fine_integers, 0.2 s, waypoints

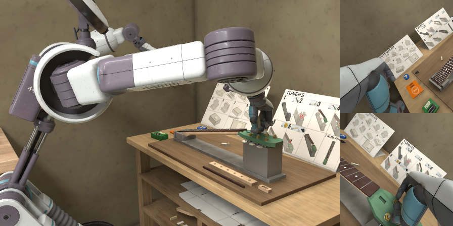R 757 -163 169, -1 -2 -100, 91 41 -1, 5, tips 24 40 133, 27 77 136, 9 54 92. L 561 517 351, 1 0 -100, -100 0 -1, 42, tips 22 -16 147, 21 -101 148, 9 -55 93. Base. Camera -19 -1274 566, 33 92 -23, 94 -35 -4
75747,-16256,16851,17020,26365,-265,546,2403,3967,13335,2651,7721,13557,885,5385,9217,56148,51719,35089,-22219,22193,-95,4157,2181,-1560,14677,2150,-10056,14838,893,-5458,9280,0,0,0

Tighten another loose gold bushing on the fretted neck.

75867,-16155,16851,13977,28227,-37,567,2389,3972,13334,2650,7723,13552,885,5485,9317,56161,51708,35148,-22216,22189,-85,4159,2087,-1638,14661,2144,-10052,14841,894,-5459,9229,0,2,-2
